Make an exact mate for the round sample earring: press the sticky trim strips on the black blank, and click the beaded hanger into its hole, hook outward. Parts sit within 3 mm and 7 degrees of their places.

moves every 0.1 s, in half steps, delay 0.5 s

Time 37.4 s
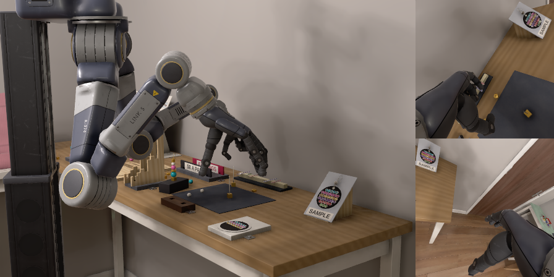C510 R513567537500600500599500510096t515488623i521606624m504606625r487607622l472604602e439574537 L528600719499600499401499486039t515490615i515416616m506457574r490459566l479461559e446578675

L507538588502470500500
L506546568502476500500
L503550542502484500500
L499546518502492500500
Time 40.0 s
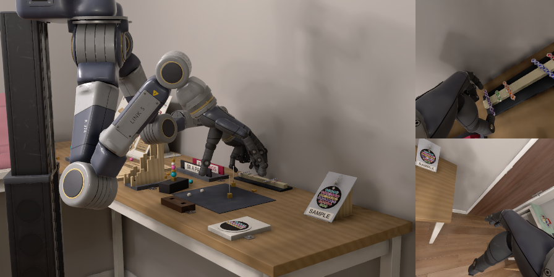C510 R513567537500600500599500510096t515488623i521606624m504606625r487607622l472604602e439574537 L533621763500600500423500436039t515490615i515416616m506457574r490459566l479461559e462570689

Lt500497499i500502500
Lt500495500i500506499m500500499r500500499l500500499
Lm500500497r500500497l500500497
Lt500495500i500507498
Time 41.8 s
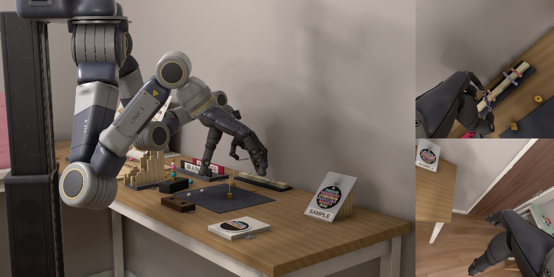C510 R513567537500600500599500510096t515488623i521606624m504606625r487607622l472604602e439574537 L534606745500600501412500453036t515488614i515418614m506457565r490459558l479460553e456575681

L490500396500534500500
L488500396498534500500
L485502397498534500500
L485506397498534500500
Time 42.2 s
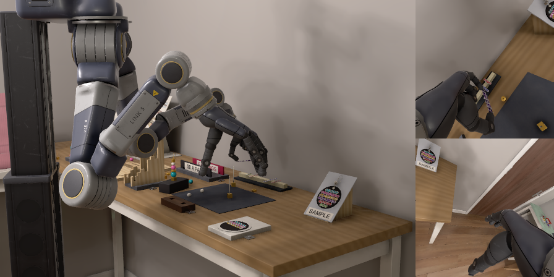C510 R513567537500600500599500510096t515488623i521606624m504606625r487607622l472604602e439574537 L533602719500600500402500481036t515488614i515418614m506456563r490458556l478458551e448578675

L485508397498536500500
L484508395500536500500
L481510397500534500500
L481512399498534500500
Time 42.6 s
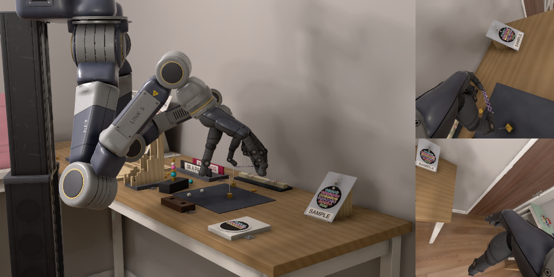C510 R513567537500600500599500510096t515488623i521606624m504606625r487607622l472604602e439574537 L531602698500600500400500504036t515488614i515418614m506456563r490458556l478458551e440579671

L481516399498534500500
L477520399500532500500
L475522401500532500500
L475524403498534500500
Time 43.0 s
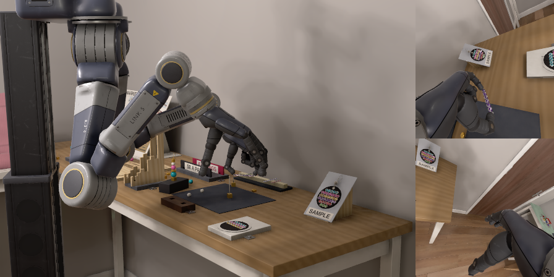C510 R513567537500600500599500510096t515488623i521606624m504606625r487607622l472604602e439574537 L528603671500600500406500534036t515488614i515418614m506456563r490458556l478458551e434580669

L475530405498532500500
L475534411500530500500
L476536427500524500500
L480538447498518498500
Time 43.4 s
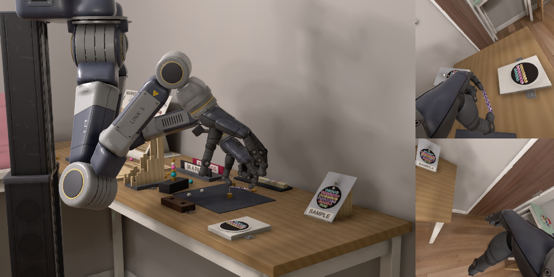C510 R513567537500600500599500510096t515488623i521606624m504606625r487607622l472604602e439574537 L523607648500600500418500557036t515488614i515418614m506456563r490458556l478458551e431580669

L487534468498512498500
L492526486498506500500
L496514496
hold
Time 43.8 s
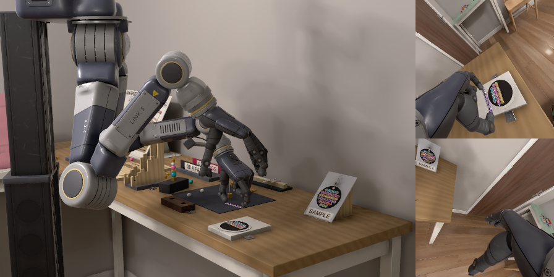C510 R513567537500600500599500510096t515488623i521606624m504606625r487607622l472604602e439574537 L518614627500600500435499576036t515488614i515418614m506456563r490458556l478458551e432580670

hold
hold
hold
hold
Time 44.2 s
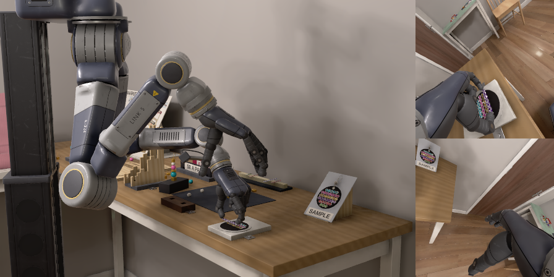C510 R513567536500600500599500510096t515488623i521606624m504606625r487607622l472604602e439574537 L515621619500600500443500582036t515488614i515418614m506456563r490458556l478458551e432580670

L498498504
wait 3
L502504504
L506506506502502500500
L506508506
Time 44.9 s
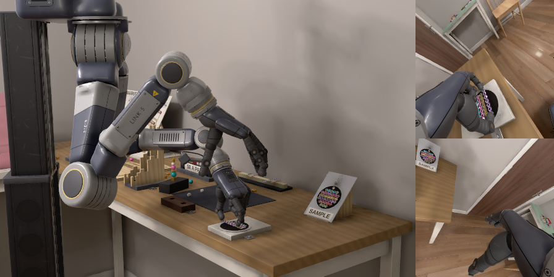C510 R513567537500600500599500510096t515488623i521606624m504606625r487607622l472604602e439574537 L515622618500600499443500582036t515488614i515418614m506456563r490458556l478458551e431580670

L500508502
L498506502
L496508502
hold
hold
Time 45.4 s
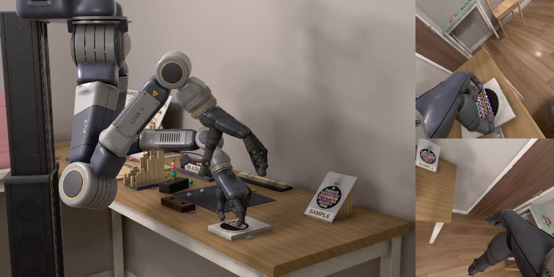C510 R513567537500600500599500510096t515488623i521606624m504606625r487607622l472604602e439574537 L516623619500600500443500582036t515488614i515418614m506456563r490458556l478458551e432580670

hold
Lt500497500i501503500
Lt500499500i500500501
L498498500t500501502i500499502
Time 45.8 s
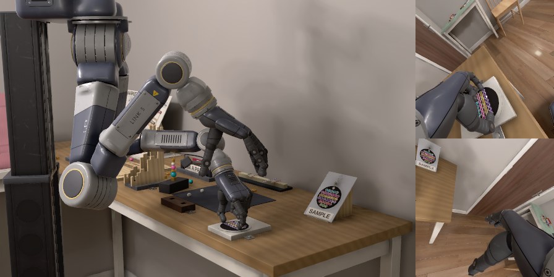C510 R513567537500600500599500510096t515488623i521606624m504606625r487607622l472604602e439574537 L516624619500600500443500582036t515488614i515418614m506456563r490458556l478458551e432580670

L496490500
L500480508500496500500i500499501
L505468522500490500500t500501500m500501503r500501502l500501502
L513464542500482500500m500500506r500501504l500501503
L520470565500474500500i500499500m500501507l501503504
L525480579500468500500m500500506r500501506l501501505
L529484581500466500500m500500505
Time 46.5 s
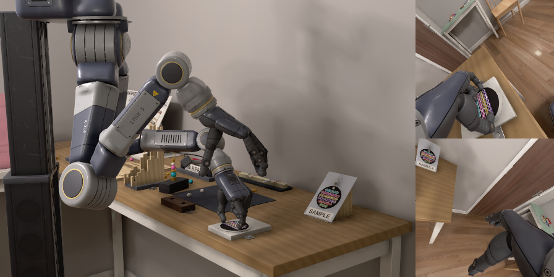C510 R513567537500600500599500510096t515488623i521606624m504606625r487607622l472604602e439574537 L516623619500600500443500582037t515489615i515417616m506456563r490458556l478458551e432580670

L529488583500466500500t500501500r500500504l500500503
L527490583500464498500m500500502r500500502
L527492583500464500500m500500501r500500502l500500502
L527492583500466500500
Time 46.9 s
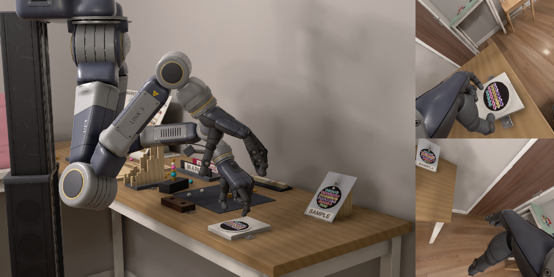C510 R513567536500600500599500510096t515488623i521606624m504606625r487607622l472604602e439574537 L519617628500600500433500574038t515490615i515417616m506456569r490459559l478460554e431580670

L527492581500466500500
L527494581502464500500
L529496583502464500500
L529496583500464500500
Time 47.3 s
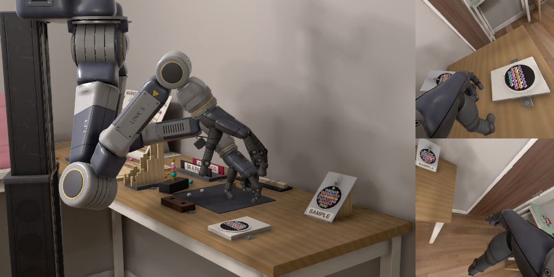C510 R513567537500600500599500510096t515488623i521606624m504606625r487607622l472604602e439574537 L526614646500600500415500553039t515490615i515416616m506456573r490460564l478461558e431580669

L527496581500466498500
L525496581502466498500
L527496583500464500500
L527498583500464500500
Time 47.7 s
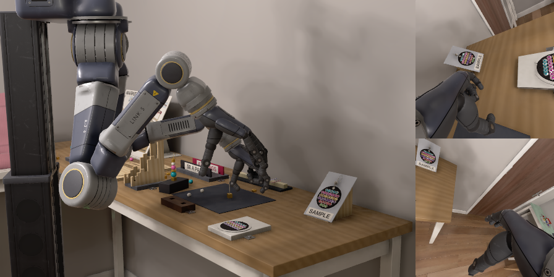C510 R513567537500600500599500510096t515488623i521606624m504606625r487607622l472604602e439574537 L532613662499600499405500532039t516490615i515416616m506456574r490460566l478461559e434580669

L527498581502466500500
L527498581502466500500
L527500581500464500500
L527502583500464500500
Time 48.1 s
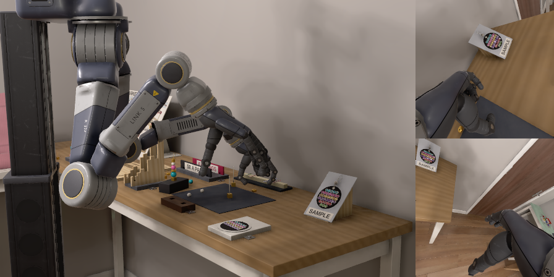C510 R513567537500600500599500510096t515488623i521606624m504606625r487607622l472604602e439574537 L540612683500600500400500502039t516490615i515416616m506456574r490460566l478461559e440579670

L527504581502466500500
L527506577502466498500
L524510573502468498500
L520514561500474500500
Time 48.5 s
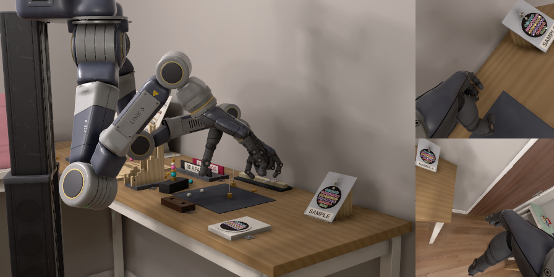C510 R513567537500600500599500510096t515488623i521606624m504606625r487607622l472604602e439574537 L546612701499600500403499475039t516490615i515416616m506456574r490460566l478461559e449578673

L513518542500482500500
L505522524502490498500
L502518510502496498500
L500506502500498500500
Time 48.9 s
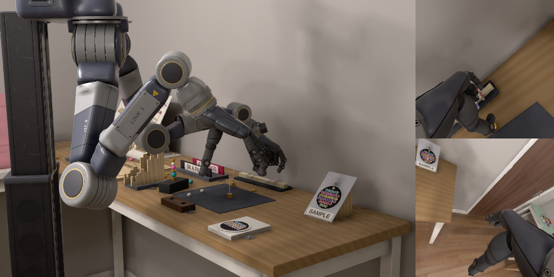C510 R513567537500600500599500510096t515488623i521606624m504606625r487607622l472604602e439574537 L552613717499600499412499452039t516490615i515416616m506456574r490460566l478461559e460574676

hold
hold
hold
hold
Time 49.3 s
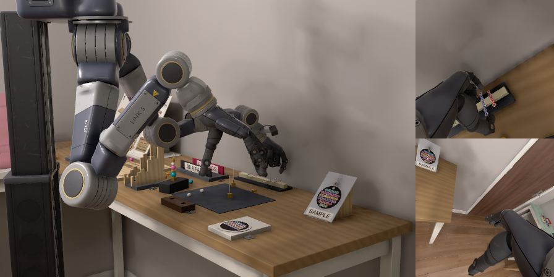C510 R513567537500600500599500510096t515488623i521606624m504606625r487607622l472604602e439574537 L556617729500600499422499438039t516490615i515416616m506456574r490460566l478461559e466571679

hold
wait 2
L502504500t500495493i500505493
L506510502
L506512502t500495493i500504492
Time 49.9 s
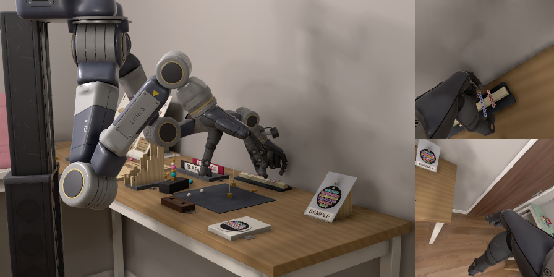C510 R513567537500600500599500510096t515488623i521606624m504606625r487607622l472604602e439574537 L557619730500600499423499436039t516490615i515416616m506456574r490460566l478461559e466571679

L504512502502500498500t500498500i500501500
L502514500t501495499i501504498m500500498r500500498l501500498
L500514500t500500499i500500499m500500501r500500501l501500500
L500514500t500500498i500500498m500500501r500500501
L500512502
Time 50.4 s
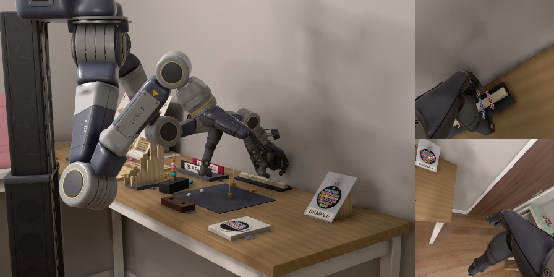C510 R513567537500600500599500510096t515488623i521606624m504606625r487607622l472604602e439574537 L558620730500600499423499436032t515486609i515421610m506456574r490460566l478461559e467570680

L498506500
L498500500
hold
hold
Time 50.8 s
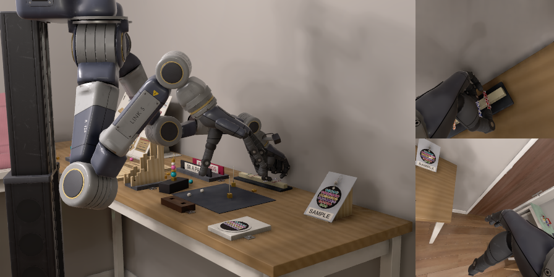C510 R513567537500600500599500510096t515488623i521606624m504606625r487607622l472604602e439574537 L559624730500600500423500437028t516483607i516423608m506456574r490460565l479461559e467570680

Lt501497500i501504500
Lt501495499i501505500
hold
Lt501496500i499500500
Lt500499500i500502499
Lt500497499i501505498m500500497r500500498l500500498
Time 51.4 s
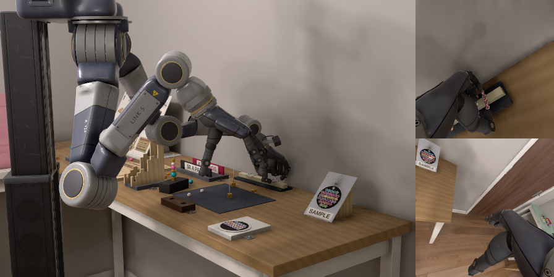C510 R513567537500600500599500510096t515488623i521606624m504606625r487607622l472604602e439574537 L559625730500600500423500436030t516484607i516422608m506456575r490460566l479461559e467570680

L498498500t499497499i501506498r500500497
L496488496500502500500t500496499m500500497l500500497
L492478486500506500500m500500497r500500497
L483474463500516500500t500495499m500500497r500500497l501500498
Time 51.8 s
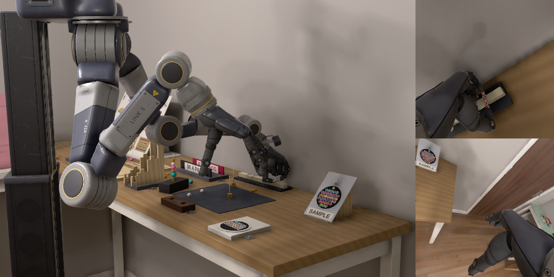C510 R513567537500600500599500510096t515488623i521606624m504606625r487607622l472604602e439574537 L559625730500600500423500436025t517481607i516424608m506456575r490460566l479461559e467570680

L474474441500524500500m500500497r500500497l501499498
L467478425500530500500
L465486417500536500500m500500497r500500497l500500498
L465490415498538500500
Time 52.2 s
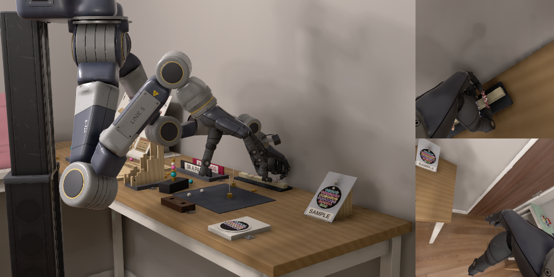C510 R513567537500600500599500510096t515488623i521606624m504606625r487607622l472604602e439574537 L559623729500600500422500437026t516481607i516425607m506456571r490460563l479460557e467570680

L465492415498536500500m500500497r500499497l500500498
L465494413500536500500
L463496415500536502500m500500497l500499498
L463498415498536502500
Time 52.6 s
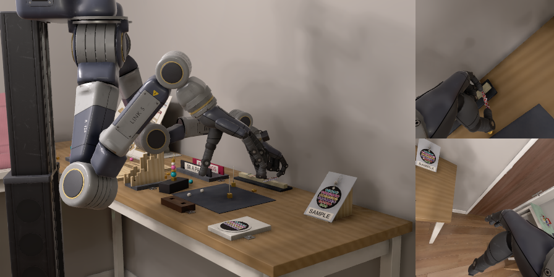C510 R513567537500600500599500510096t515488623i521606624m504606625r487607622l472604602e439574537 L553618715501600501411501454026t516481607i516425607m506456568r490460560l479460555e458574676

L465498415498536500500m500499498r499499499
L465498413498536500500
L465498415498538500500
L465498415500538500500r500499499l500499499
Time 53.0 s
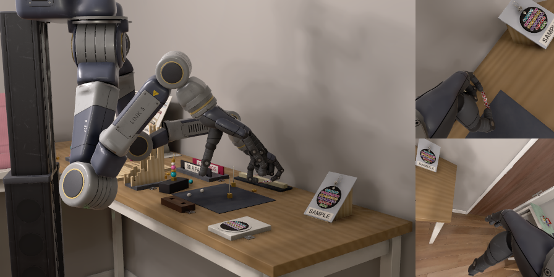C510 R513567537500600500599500510096t515488623i521606624m504606625r487607622l472604602e439574537 L545617696501600501402501481026t516481607i516425607m506456565r490459558l479460553e447578672

L463500415500536500500
L463500415498536500500
L465500415498536500500
L465502415500536500500
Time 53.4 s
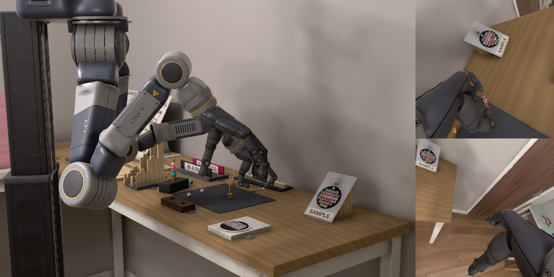C510 R513567537500600500599500510096t515488623i521606624m504606625r487607622l472604602e439574537 L537616676500600500400500509026t516481607i516425607m506455563r490458557l478459551e437579670

L463504415500536500500
L463502415498536500500
L465504417498536500500
L465508417500536500500
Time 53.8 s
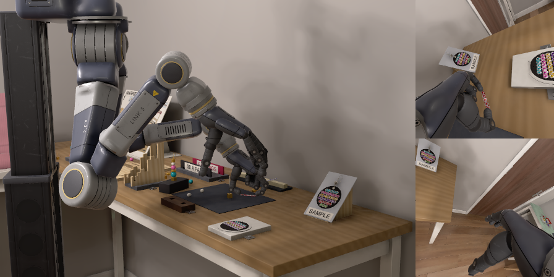C510 R513567537500600500599500510096t515488623i521606624m504606625r487607622l472604602e439574537 L529616657501600500407501537026t516481607i516425607m506455563r490458556l478458551e430580669

L467512419500534500500
L470516431498530500500
L476520445498524500500
L483520463500516500500
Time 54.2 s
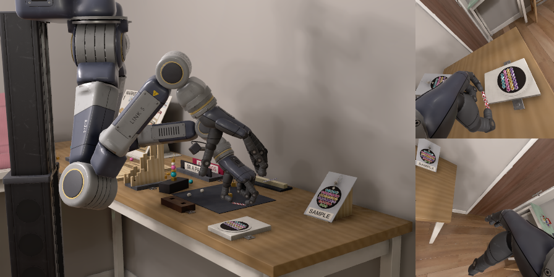C510 R513567537500600500599500510096t515488623i521606624m504606625r487607622l472604602e439574537 L521617638501600500421501561026t516481607i516425607m506455563r490458556l478458551e428579670

L491520482500508500500
L494514496
hold
L498500502
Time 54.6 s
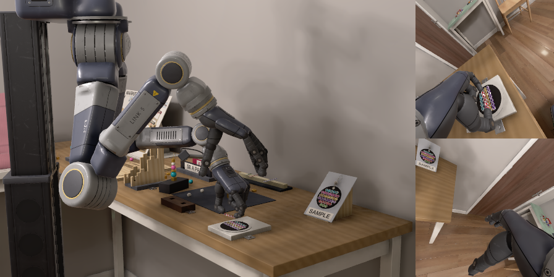C510 R513567537500600500599500510096t515488623i521606624m504606625r487607622l472604602e439574537 L515621621501600500439501579026t516481607i516425607m506455563r490458556l478458551e429580670

hold
hold
hold
L502502504500502500500
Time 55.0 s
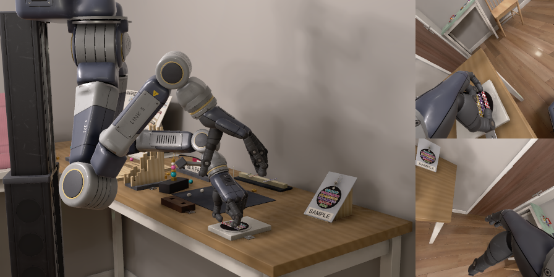C510 R513567537500600500599500510096t515488623i521606624m504606625r487607622l472604602e439574537 L513624617500600500443500582026t516481607i516425607m506455563r490458556l478458551e430580670

L506506506
L504508504
L500506502
L498506502
L498508502
hold
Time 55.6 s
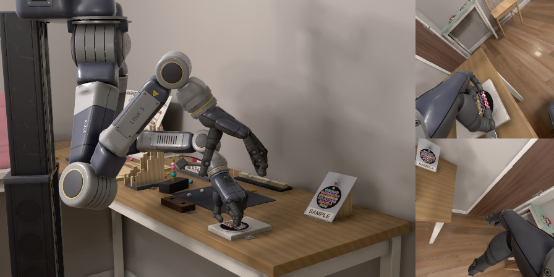C510 R513567537500600500599500510096t515488623i521606624m504606625r487607622l472604602e439574537 L514625617500600500444500583026t516481607i516425607m506455563r490458556l478458551e430580670

hold
hold
Lt500497499i500503500
Lt499500500i500501500
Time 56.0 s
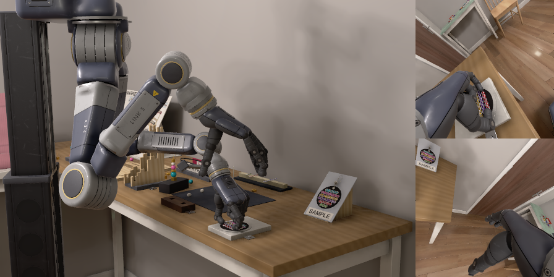C510 R513567537500600500599500510096t515488623i521606624m504606625r487607622l472604602e439574537 L514626618500600500444500583026t516481607i516425607m506455563r490458556l478458551e431580670

Lt499502500i500498500
Lt499503501i500497500
hold
Lt500502501
L496498502t500502501
L496490502t500503501
L504478510500498500500
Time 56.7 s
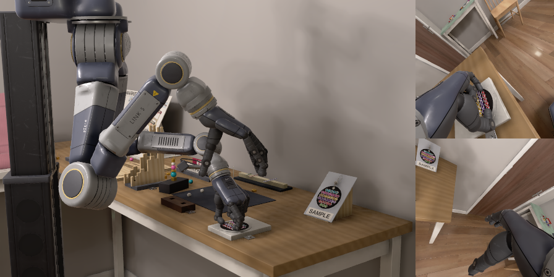C510 R513567537500600500599500510096t515488623i521606624m504606625r487607622l472604602e439574537 L514627618501600500444501583027t516482607i516425607m506455563r490458556l478458551e431580670

L515464525500494500500m500501505r500502503l500501501
L528456547498484500500t500500499m500502507r500502506l501502505
L538460571500476500500m500502508r500501505l500502504
L541468589500470500500m500500506r500500503l501502506
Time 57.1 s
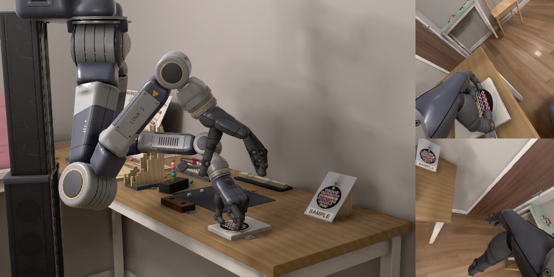C510 R513567536500600500599500510096t515488623i521606624m504606625r487607622l472604602e439574537 L514626618500600500444500583029t516483607i516422607m506455563r490458556l478458551e431580670

L539474597500468500500m500499505r500500502
L537480599500466500500r500500502l501500504
L535482601500466500500r500500502l500500502
L531484603500466500500r500500502
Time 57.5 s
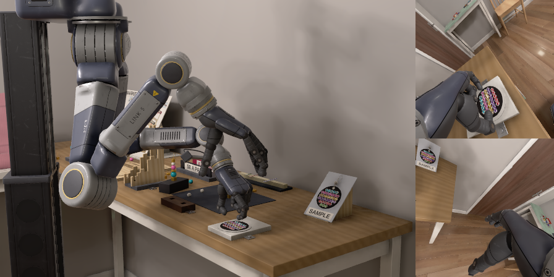C510 R513567536500600500599500510096t515488623i521606624m504606625r487607622l472604602e439574537 L518619623500600500439501579031t516485608i516422607m506457567r490459558l478459552e432580670

L526488605500466500500r500500502l500500501
L524492605502466500500r500500502
L522492605502464500500
L520492607500464500500
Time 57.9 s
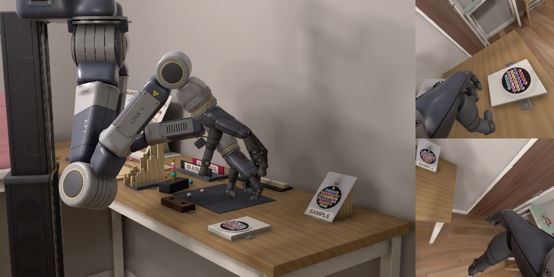C510 R513567537500600500599500510096t515488623i521606624m504606625r487607622l472604602e439574537 L527614644500600499421501562030t516485607i516422607m506457573r490460563l479461558e434580670

L518494607500466500500
L514496609502466500500
L510496608502464500500
L508498606500464500500
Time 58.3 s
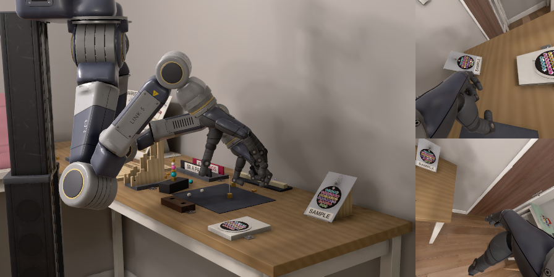C510 R513567537500600500599500510096t515488623i521606624m504606625r487607622l472604602e439574537 L533611664500600499409500542031t516485607i516422607m506456574r490460565l478461559e437579670

L508498606500466500500
L506500608502466500500
L502502608502466500500
L498504608500466500500
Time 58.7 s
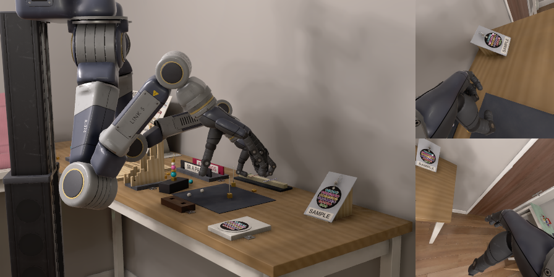C510 R513567537500600500599500510096t515488623i521606624m504606625r487607622l472604602e439574537 L538610691500600499401500513031t516485607i516422607m506456574r490460566l479461560e443579672

L494506608502464498500
L490508606502466500500
L488512604502468500500
L487516594502470500500
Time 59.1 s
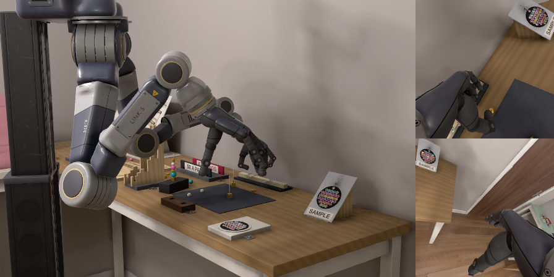C510 R513567537500600500599500510096t515488623i521606624m504606625r487607622l472604602e439574537 L541610715500600499401499485031t516485607i516422607m506456574r490460566l479461560e451577676

L483520577500474500500
L484522553502482498500
L487524530502490498500
L492518512
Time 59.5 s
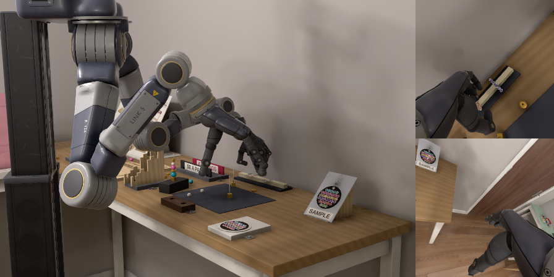C510 R513567537500600500599500510096t515488623i521606624m504606625r487607622l472604602e439574537 L540612739500600499408499460031t516485607i516422607m506456574r490460566l479461560e458574682

L496506504
hold
hold
L500506498t500497499i500504500
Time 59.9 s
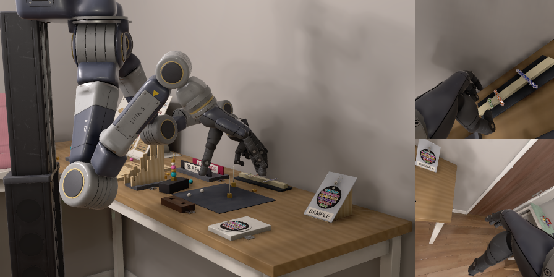C510 R513567537500600500599500510096t515488623i521606624m504606625r487607622l472604602e439574537 L538615756500600499417499444031t516485607i516422607m506456574r490460566l479461560e463571688

L502512498t501495499i500505500
L502514498
L500514498502498500500t501495500i501505500
L500514498i500505500
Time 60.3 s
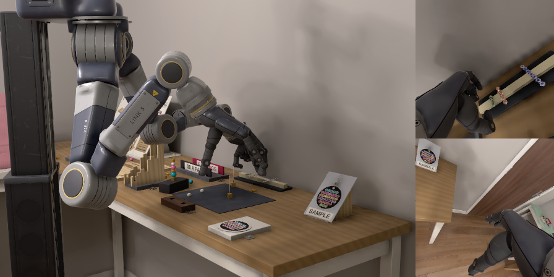C510 R513567537500600500599500510096t515488623i521606624m504606625r487607622l472604602e439574537 L537619759500600499419500442031t516485607i516422607m506456574r490460566l479461560e463570688

L498514498500500500500
L498512500
L498510500t500499500
L498506500
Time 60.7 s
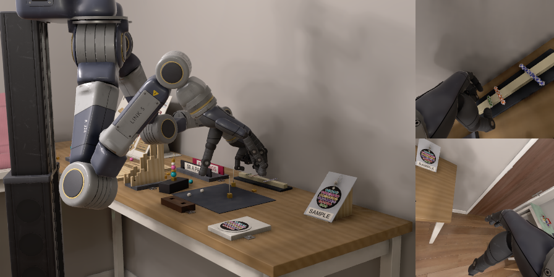C510 R513567537500600500599500510096t515488623i521606624m504606625r487607622l472604602e439574537 L537621759500600500419500441024t517480606i516426607m506456574r490460566l479461560e463570688

Li500502500m500500499l500500499
Lt500499500i500500501m500500501l501500500
Lt500498500i500502500m500501500
Lt500496500i500504500m500500501
